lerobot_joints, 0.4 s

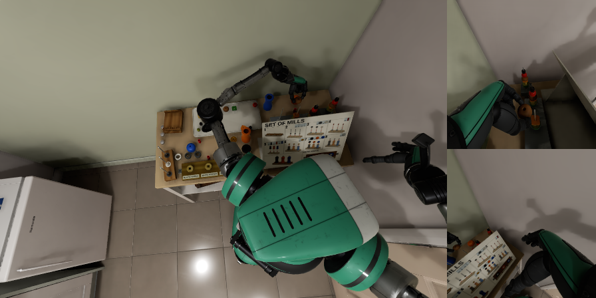R joints 23 133 38 129 130 -65 99, 328 -108 439, 16 52 -84, 87 -47 -13, 96, tips 15 -12 123, 21 106 124, 4 106 125, -13 107 122, -28 104 102. L joints 97 66 -84 90 119 -63 -3, 531 229 216, -23 -39 -89, -86 51 0, 18, tips 16 -23 125, 15 -68 126, 6 -44 69, -10 -41 61, -21 -40 55. Torso joints 275. Base. Camera -104 110 1070, 24 28 -93, 59 -80 -9
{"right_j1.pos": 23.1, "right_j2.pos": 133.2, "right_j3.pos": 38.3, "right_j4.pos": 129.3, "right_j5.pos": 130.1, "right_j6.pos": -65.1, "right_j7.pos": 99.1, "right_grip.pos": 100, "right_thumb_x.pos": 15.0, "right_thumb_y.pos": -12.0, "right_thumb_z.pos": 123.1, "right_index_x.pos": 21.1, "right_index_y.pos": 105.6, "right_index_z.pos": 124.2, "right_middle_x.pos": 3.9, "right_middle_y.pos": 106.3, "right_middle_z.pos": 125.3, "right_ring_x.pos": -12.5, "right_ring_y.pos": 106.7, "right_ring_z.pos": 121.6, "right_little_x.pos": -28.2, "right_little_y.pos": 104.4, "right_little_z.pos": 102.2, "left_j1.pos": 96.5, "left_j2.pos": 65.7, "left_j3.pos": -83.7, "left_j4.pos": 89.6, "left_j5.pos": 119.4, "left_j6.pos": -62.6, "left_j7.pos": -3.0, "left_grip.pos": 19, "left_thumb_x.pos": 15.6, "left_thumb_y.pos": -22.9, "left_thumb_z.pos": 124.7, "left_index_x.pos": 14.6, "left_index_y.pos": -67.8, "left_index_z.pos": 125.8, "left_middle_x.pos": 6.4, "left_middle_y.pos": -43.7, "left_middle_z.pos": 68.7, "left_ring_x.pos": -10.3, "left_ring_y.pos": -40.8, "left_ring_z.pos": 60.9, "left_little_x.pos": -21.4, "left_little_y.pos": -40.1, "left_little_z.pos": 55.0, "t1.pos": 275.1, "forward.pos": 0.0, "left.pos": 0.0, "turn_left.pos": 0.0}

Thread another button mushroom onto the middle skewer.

{"right_j1.pos": 23.1, "right_j2.pos": 133.2, "right_j3.pos": 38.3, "right_j4.pos": 129.3, "right_j5.pos": 130.1, "right_j6.pos": -65.1, "right_j7.pos": 99.1, "right_grip.pos": 100, "right_thumb_x.pos": 14.9, "right_thumb_y.pos": -12.0, "right_thumb_z.pos": 123.1, "right_index_x.pos": 21.1, "right_index_y.pos": 105.6, "right_index_z.pos": 124.3, "right_middle_x.pos": 3.9, "right_middle_y.pos": 106.3, "right_middle_z.pos": 125.3, "right_ring_x.pos": -12.6, "right_ring_y.pos": 106.7, "right_ring_z.pos": 121.6, "right_little_x.pos": -28.2, "right_little_y.pos": 104.3, "right_little_z.pos": 102.2, "left_j1.pos": 96.1, "left_j2.pos": 65.9, "left_j3.pos": -83.8, "left_j4.pos": 94.1, "left_j5.pos": 117.7, "left_j6.pos": -60.4, "left_j7.pos": 1.2, "left_grip.pos": 3, "left_thumb_x.pos": 16.0, "left_thumb_y.pos": -28.6, "left_thumb_z.pos": 123.7, "left_index_x.pos": 15.3, "left_index_y.pos": -61.9, "left_index_z.pos": 124.7, "left_middle_x.pos": 6.3, "left_middle_y.pos": -43.7, "left_middle_z.pos": 69.0, "left_ring_x.pos": -10.0, "left_ring_y.pos": -40.5, "left_ring_z.pos": 61.1, "left_little_x.pos": -20.9, "left_little_y.pos": -40.0, "left_little_z.pos": 54.8, "t1.pos": 275.1, "forward.pos": 0.0, "left.pos": 0.0, "turn_left.pos": 0.0}
